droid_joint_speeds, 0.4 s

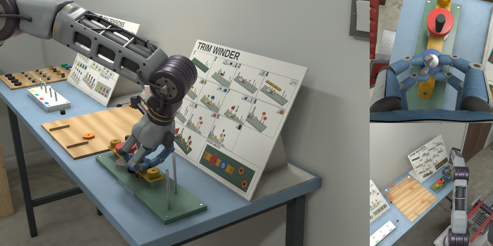R joints 138 51 66 14 90 -64, -88 -451 868, 48 11 -87, 23 -97 0, 20, tips 18 -18 131, 18 18 131, -18 11 129, -18 -12 128. Torso joints 300. Base. Camera -1006 -37 1335, 81 -47 -35, -51 -86 -4

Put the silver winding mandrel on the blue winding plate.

[0.00, 0.01, 0.00, 0.00, -0.01, 0.00, 0.96, 0.000, 0.000, 0.000, 0.000, -0.003, -0.002, 0.000, 0.000, 0.000, 0.000, 0.000, 0.000, 0.000, 0.000, 0.000, 0.000]
